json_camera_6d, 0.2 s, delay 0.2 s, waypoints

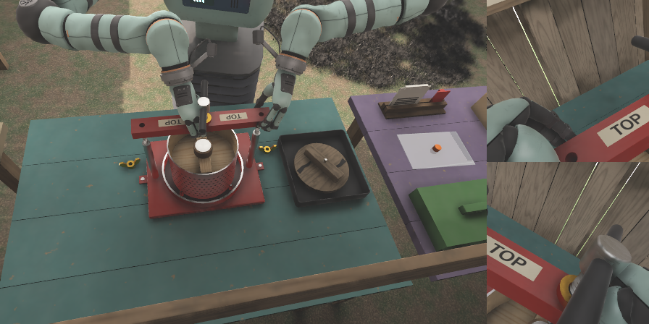R -93 -76 706, 19 46 87, 9 87 -49, 8, tips 13 28 101, 18 52 102, 4 45 103. L 37 -98 703, -51 51 69, -19 -85 49, 35, tips 13 -11 105, 17 -58 106, 3 -58 106. Base. Camera 775, 10 -52 -85
{"right": {"position": [-0.093, -0.076, 0.706], "rotation": [0.979, -0.166, -0.120, 0.088, 0.870, -0.485], "gripper": 0.008, "thumb": [0.013, 0.028, 0.101], "index": [0.018, 0.052, 0.102], "middle": [0.004, 0.045, 0.103]}, "left": {"position": [0.037, -0.098, 0.703], "rotation": [-0.842, -0.120, -0.526, -0.186, -0.851, 0.492], "gripper": 0.035, "thumb": [0.013, -0.011, 0.105], "index": [0.017, -0.058, 0.106], "middle": [0.003, -0.058, 0.106]}, "base": [0.000, 0.000, 0.000]}

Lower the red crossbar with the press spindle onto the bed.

{"right": {"position": [-0.096, -0.074, 0.709], "rotation": [0.978, -0.167, -0.123, 0.087, 0.869, -0.487], "gripper": 0.000, "thumb": [0.013, 0.055, 0.088], "index": [0.017, 0.030, 0.091], "middle": [0.004, 0.043, 0.103]}, "left": {"position": [0.035, -0.094, 0.709], "rotation": [-0.845, -0.125, -0.520, -0.180, -0.849, 0.497], "gripper": 0.017, "thumb": [0.015, -0.040, 0.097], "index": [0.017, -0.040, 0.100], "middle": [0.004, -0.047, 0.102]}, "base": [0.000, 0.000, 0.000]}
